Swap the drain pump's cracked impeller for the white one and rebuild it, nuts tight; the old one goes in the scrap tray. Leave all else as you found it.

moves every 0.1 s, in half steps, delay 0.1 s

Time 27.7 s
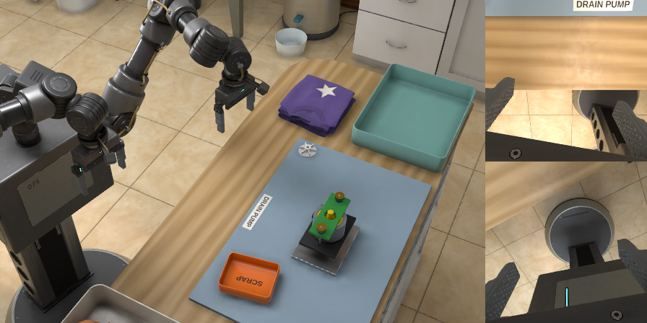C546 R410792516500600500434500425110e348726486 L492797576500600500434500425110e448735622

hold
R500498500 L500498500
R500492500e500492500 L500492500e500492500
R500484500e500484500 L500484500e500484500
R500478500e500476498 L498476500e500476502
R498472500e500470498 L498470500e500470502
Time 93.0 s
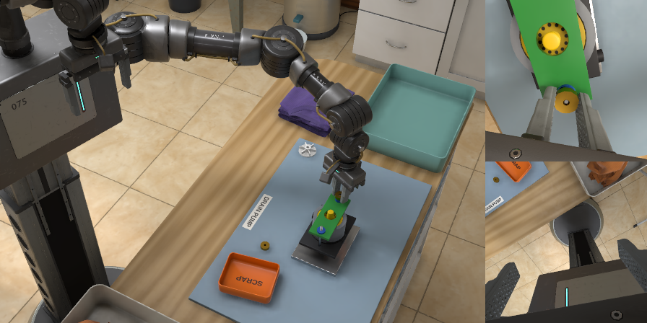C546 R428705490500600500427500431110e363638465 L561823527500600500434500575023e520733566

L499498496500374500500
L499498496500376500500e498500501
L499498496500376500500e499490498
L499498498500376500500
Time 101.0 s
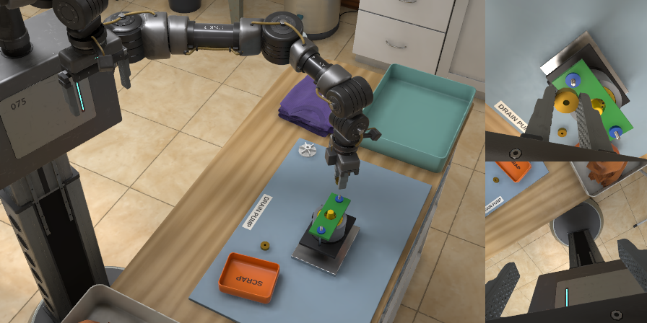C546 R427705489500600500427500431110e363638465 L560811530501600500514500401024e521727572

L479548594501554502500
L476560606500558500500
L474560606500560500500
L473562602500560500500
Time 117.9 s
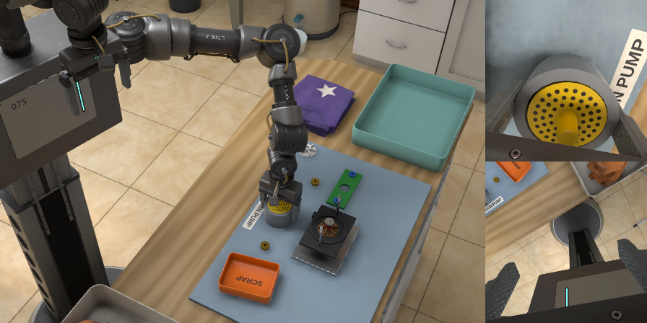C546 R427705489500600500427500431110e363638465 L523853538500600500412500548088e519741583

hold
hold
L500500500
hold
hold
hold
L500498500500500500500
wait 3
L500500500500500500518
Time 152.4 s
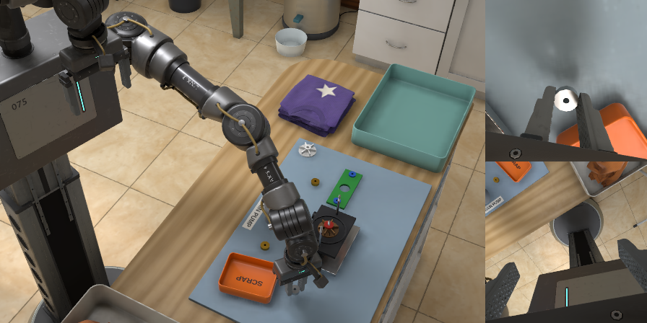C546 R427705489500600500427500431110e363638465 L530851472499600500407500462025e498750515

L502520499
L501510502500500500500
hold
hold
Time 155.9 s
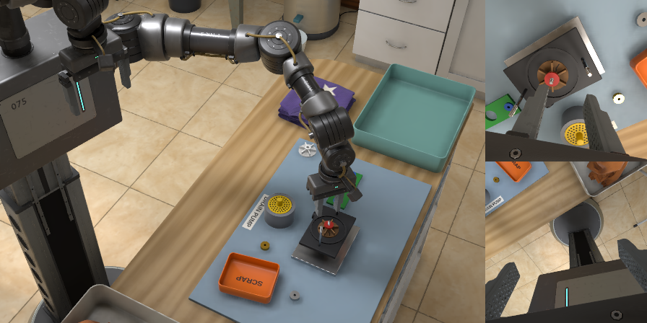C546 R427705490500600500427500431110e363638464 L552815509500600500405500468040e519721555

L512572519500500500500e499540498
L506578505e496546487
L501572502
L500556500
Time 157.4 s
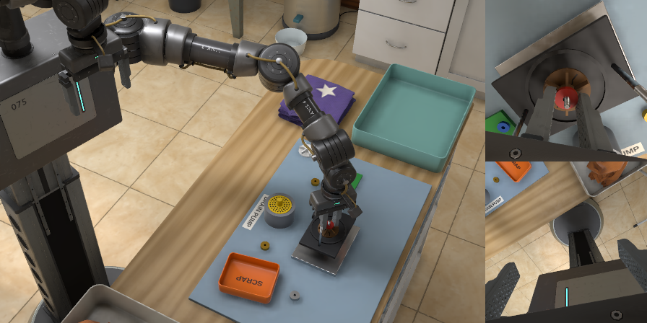C546 R427705489500600500427500431110e363638465 L554836514500600500405500468024e519735553

L498470501500504500500
L500442500499506498500
L500418500500510500500
L498408507500512500500
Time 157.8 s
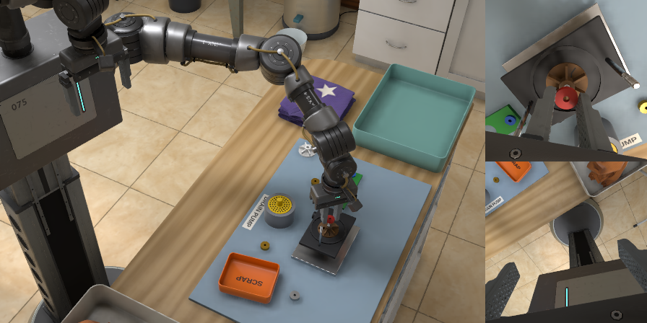C546 R428705489500600500427500431110e363638465 L554828514501600500404501472024e519731555

L495414516500512500500e504436534
Re500500500 L489446539501514502500
L485482561501516502500
L481518587501518502500
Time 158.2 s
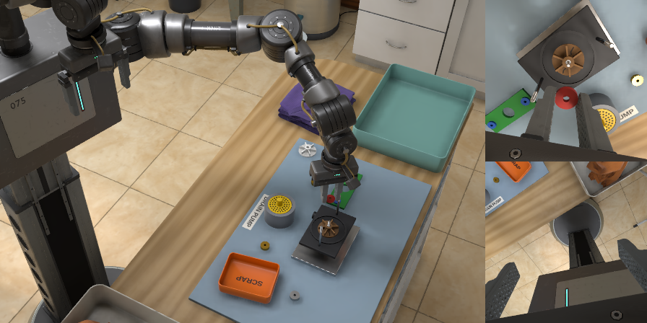C546 R427705489500600500427500431110e363638464 L553813519500600500402500481024e520719563

L478536599500518500500
L475550608500520500500
L474552606500520500500
L477560595500518500500
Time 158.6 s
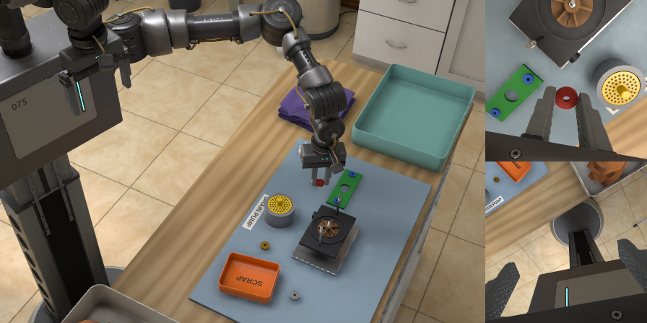C546 R428705490500600500427500431110e363638465 L548821540500600500400500495024e520721583

L480568579500516500500
L487578554500514500500e492548534
L493584531500510500500e497554509
L498588515500508500500e500552487
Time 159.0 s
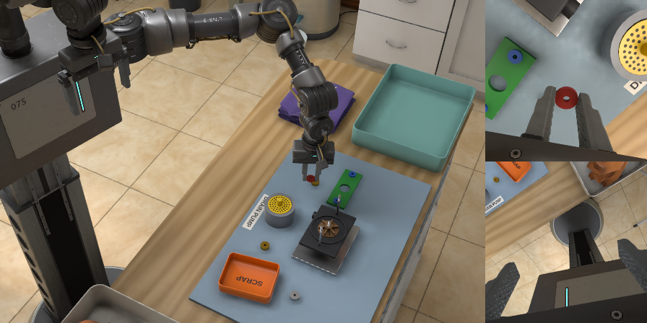C546 R427705490500600500427500431110e363639465 L544838555500600500400500507024e518732596

L499588504500508500500e502546472
L498574501
L497556499499504498500
L500536500
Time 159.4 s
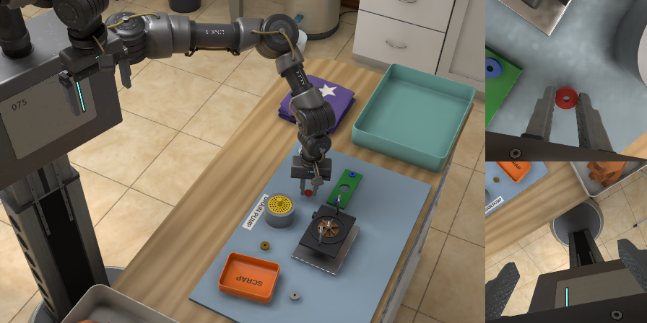C546 R428705489500600500427500431110e363638465 L544853556500600500401500511024e518739591

L500520500
L500510500
hold
L500502500
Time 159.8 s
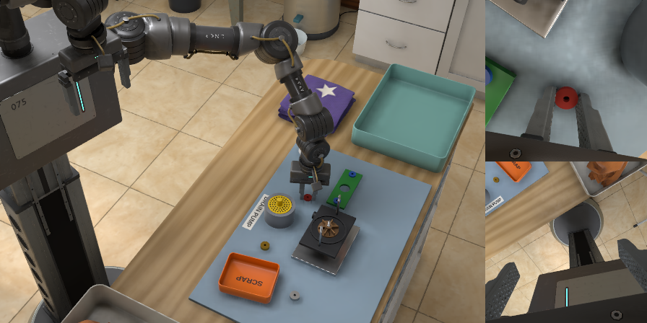C546 R427705490500600500427500431110e363638465 L544857556500600500401500512024e518742589

hold
hold
L500500500
hold
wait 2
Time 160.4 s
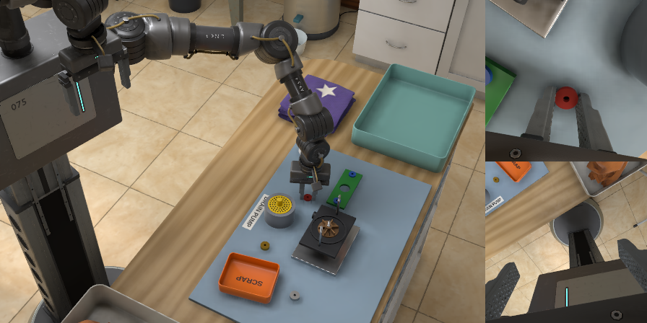C546 R427705489500600500427500431110e363639465 L544857556500600500401500512024e518742589

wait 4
L500500500500500500514
hold
hold
hold
L500496500
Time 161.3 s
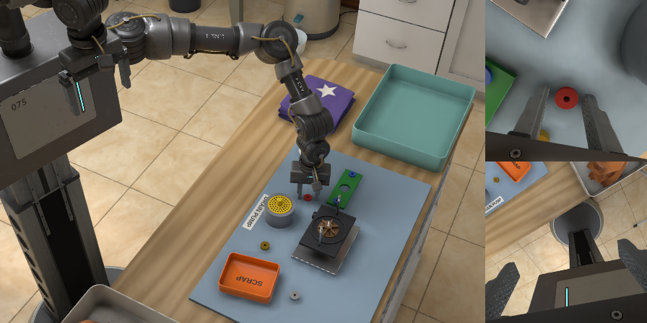C546 R427705489500600500427500431110e363639465 L544857556500600500401500512038e518742589

L500486500500502500500
L500466500500504500500
L500436500500506500500
L499406498500510500500
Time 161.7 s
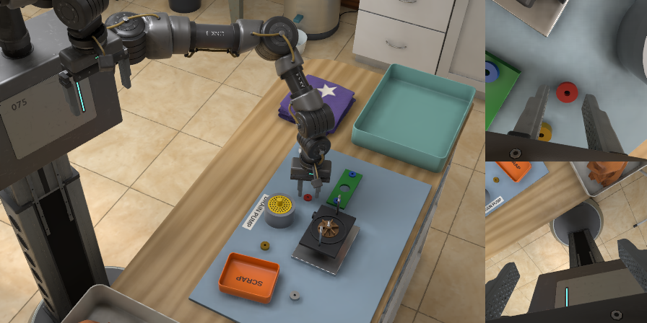C546 R427705489500600500427500431110e363639465 L545852556500600500401500513038e518740591

L498386494500512500500
L501378483500514500535
L508386458501516502500e503444491
L516404430501520502500e512450450
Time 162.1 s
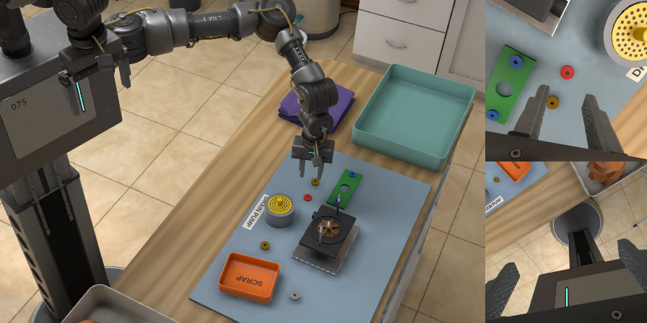C546 R427705490500600500427500431110e363639465 L545829554501600499403501522038e517729599

L522432401502520501500
L527456383502520499500
L528472374500518500500
L526482381500516500500
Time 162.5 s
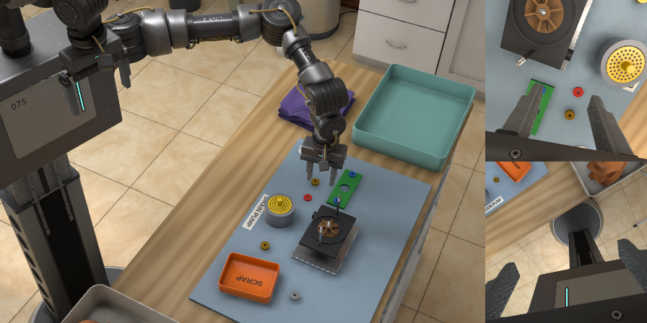C546 R427705489500600500427500431110e363638465 L550816533500600500407500536058e520722583

L521498404500514500500
L514518431500512500500
L509548462500510500500
L505570484499508498500
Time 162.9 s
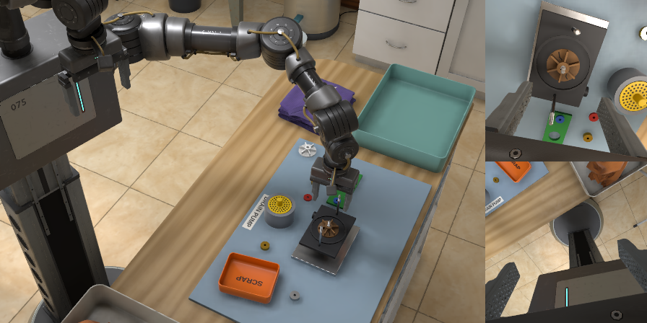C546 R427705489500600500427500431110e363638465 L554817514500600500411500545073e520723561

L501566497
L500544500499502498500
L500518500
hold
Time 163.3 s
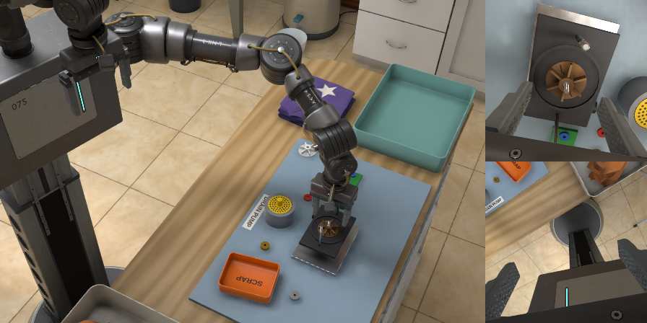C546 R428705490500600500427500431110e363638465 L554829513500600500412500548073e519730556

hold
hold
hold
L501504502501492502500e498496494
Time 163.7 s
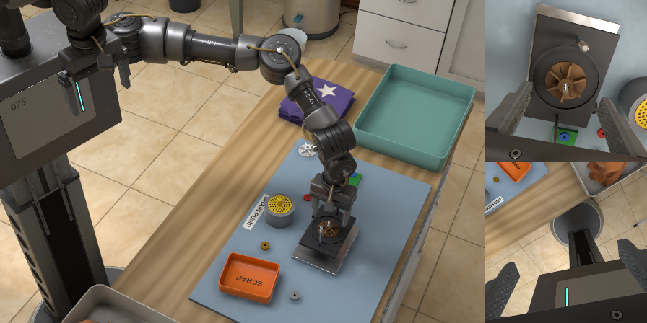C546 R427705489500600500427500431110e363638465 L554829513501600500412500548073e519731556

L500506500500480500500
L499508498500462500500
L498512499500446500500
L500514500500442500500
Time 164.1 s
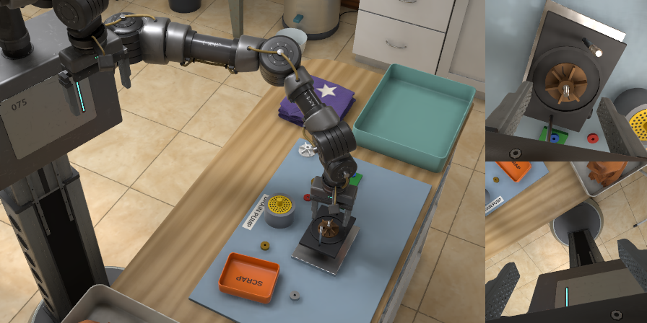C546 R427705489500600500427500431110e363639465 L554830513500600500404500530073e519731555

L500516500500448500500
L500528500500466500500
L500540500500486500500
L498538501500496500500
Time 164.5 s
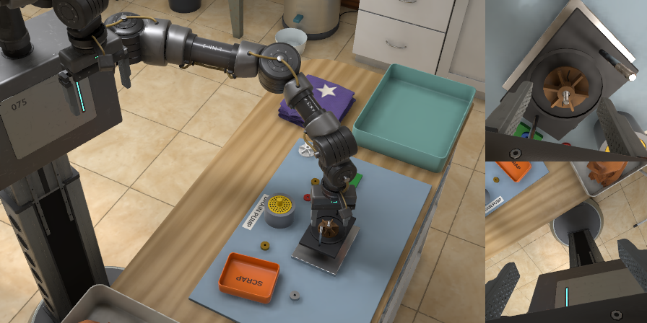C546 R427705490500600500427500431110e363639465 L554835513500600500400500499073e519736555

L499528498500500500475
L500514500
hold
L500506500500500500500
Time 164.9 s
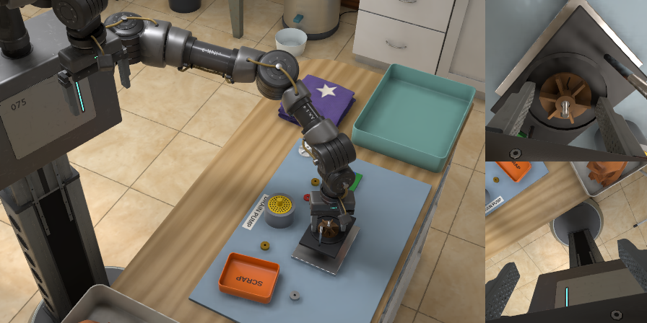C546 R427705489500600500427500431110e363639465 L554840513500600500400500498060e518740553

hold
L500502500
L500502500500500500493
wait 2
L500490500
L500474500
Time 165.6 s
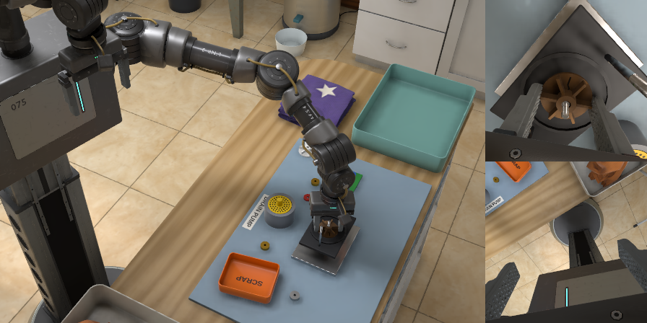C546 R427705489500600500427500431110e363639465 L554840513500600500400500498053e518741553

L500454500
L500442500
L497424499
L496408499e504438520
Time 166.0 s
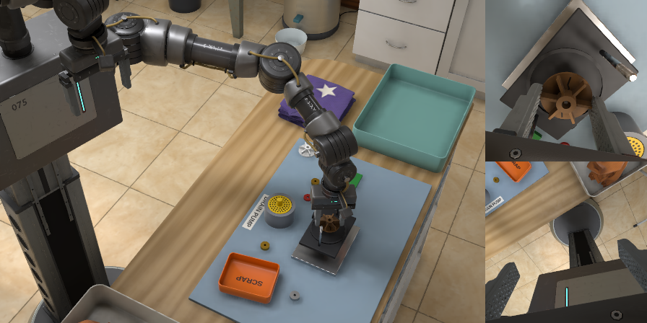C546 R428705489500600500427500431110e363639465 L554832513500600500400500498053e519735556

L487406493500502500500
L475420487500504500500
L449456470501508502500e501460504
L424490456501512502500e499476490
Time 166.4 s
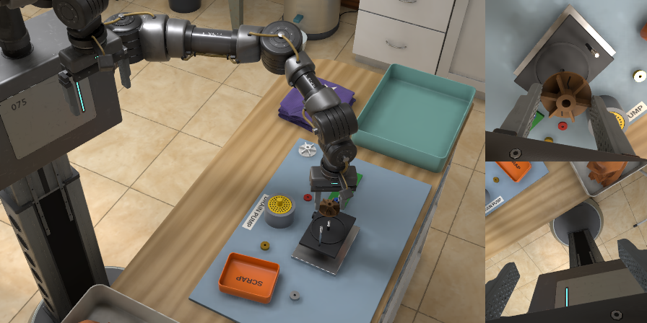C546 R427705490500600500427500431110e363639465 L550812511501600500400501500053e520722560

L404518448501514502500e498496480
L396530442500516500500
L392536441500518500500
L391536439500518500500
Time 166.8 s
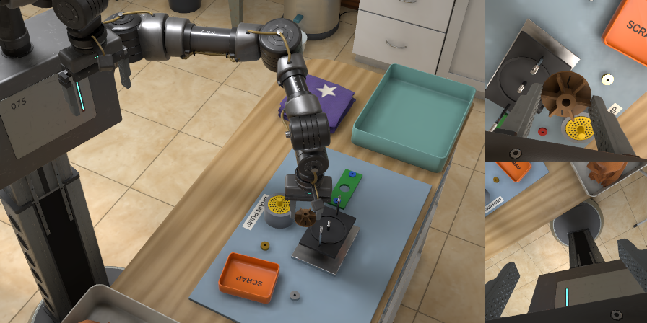C546 R427705489500600500427500431110e363638464 L534815502500600500400500509053e519722556

L394536441501516502500
L396536442499516503500e484522434
L404540448498514501500
L422548457500512500500
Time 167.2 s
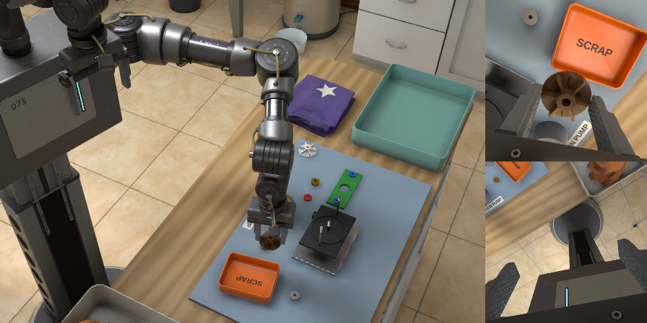C546 R427705489500600500427500431110e363638465 L511823490500600500402500521053e517727544

L450564474500510500500
L478576488500508500500
L495564497
L500544500
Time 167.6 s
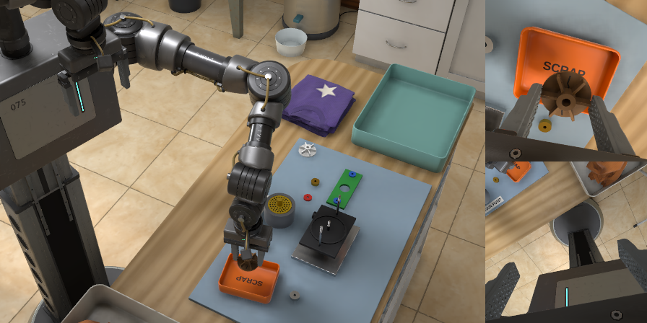C546 R427705489500600500427500431110e363638465 L500836483500600501404500528053e512736534

L501522502
hold
hold
hold
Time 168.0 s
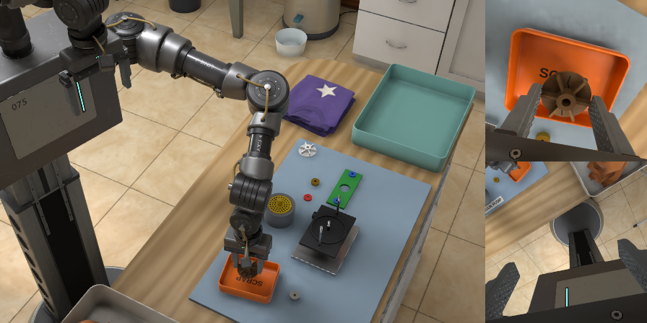C546 R427705489500600500427500431110e363638465 L500842483500600500404500528053e512740534

hold
L502508499
L503520497
L501538497
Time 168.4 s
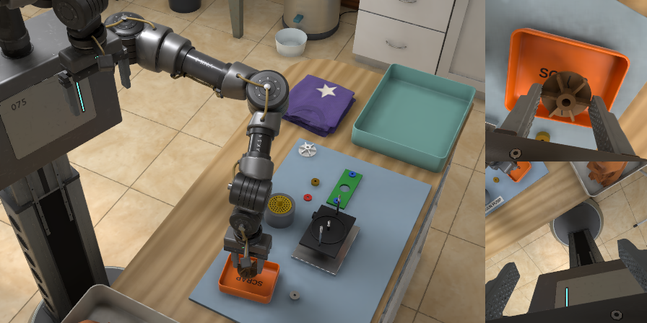C546 R427705489500600500427500431110e363638465 L500842483500600500404500528053e512741534

L501550498
L500550500
L501540498
L502526499
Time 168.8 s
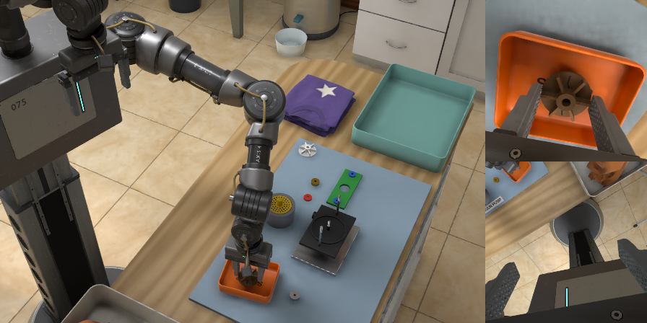C546 R427705489500600500427500431110e363638465 L500851483500600500404500528053e509747532

L500516500
L498510501
hold
hold
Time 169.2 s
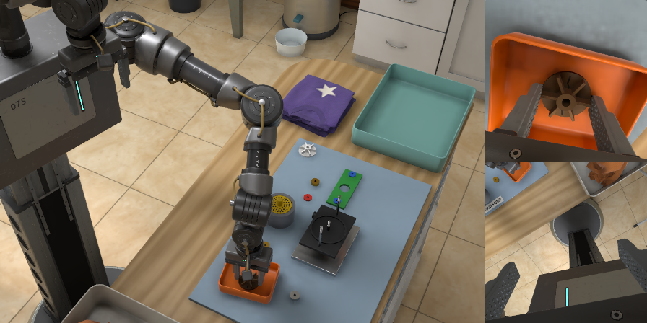C546 R427705490500600500427500431110e363638465 L501854483500600500404500529053e509749531

L502502499
hold
hold
hold
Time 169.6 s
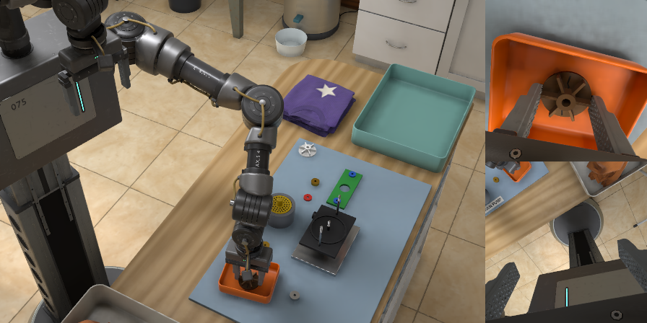C546 R427705489500600500427500431110e363639465 L501854483500600500404500529053e509749532

L500500500
hold
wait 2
L500500500500500500512
hold
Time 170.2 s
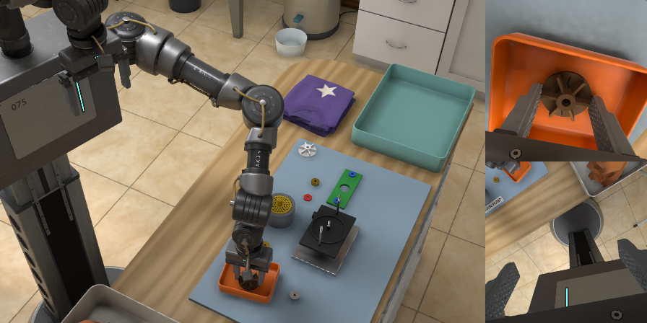C546 R427705489500600500427500431110e363638465 L501854483500600500404500529053e509749532

hold
hold
hold
L500494500
L498488501
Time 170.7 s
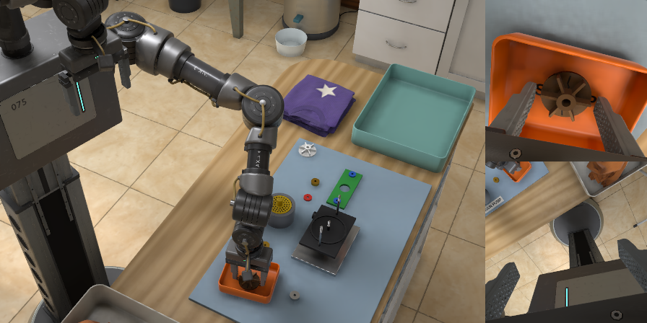C546 R427705489500600500427500431110e363638465 L501854483500600500404500529065e509749532

L498472501
L498456501
L501440504
L502430506500500500508
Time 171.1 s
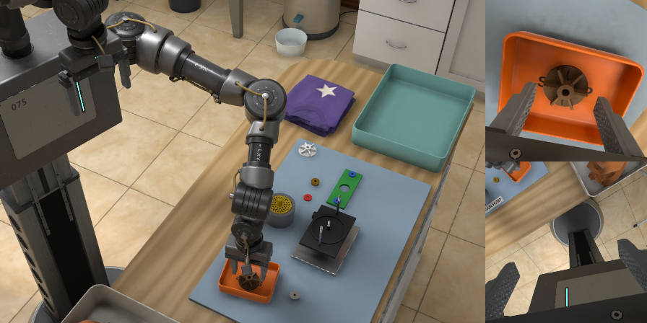C546 R427705489500600500427500431110e363638465 L501847483500600500404500529065e510746533

L506436521
L516456545
L527476575e529474573
L539490599e531478593
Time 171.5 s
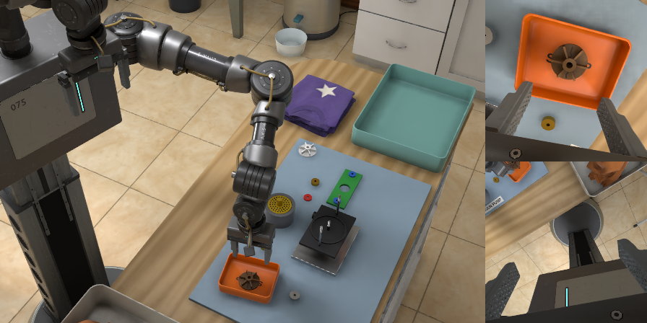C546 R427705489500600500427500431110e363638465 L504835492501600500404501529073e516737544

L543496612
L542498617
L542496615
L544496614
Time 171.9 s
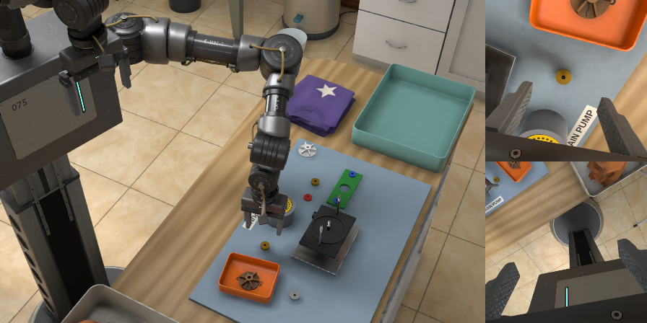C546 R428705490500600500427500431110e363639465 L512835512500600500404500529073e520734561

L544496614
L544498614e491486614
L542498617e485484607
L542496615
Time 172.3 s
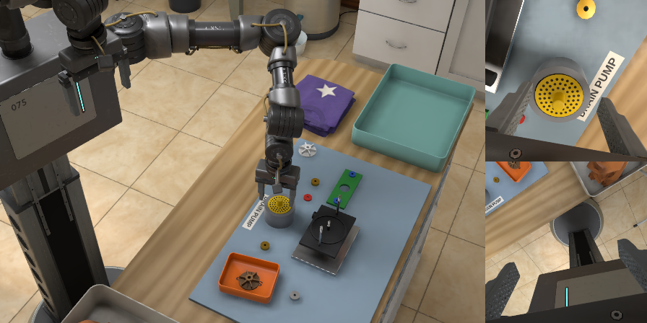C546 R427705489500600500427500431110e363639465 L521834536500600500404500529073e520733585

L544496616
L544496614
L544496614500500500500
L541496613
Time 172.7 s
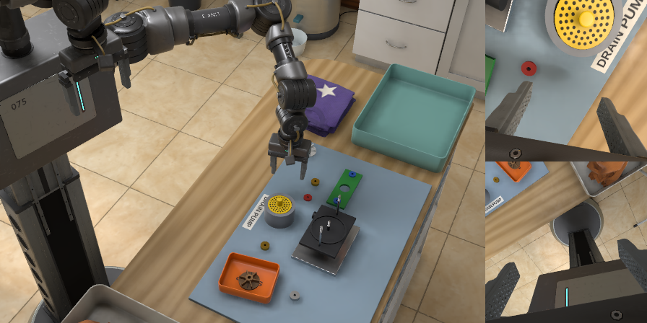C546 R427705489500600500427500431110e363638464 L531833563500600500404500529073e512730611

L544498616
L544498614
L544496614
L543496612
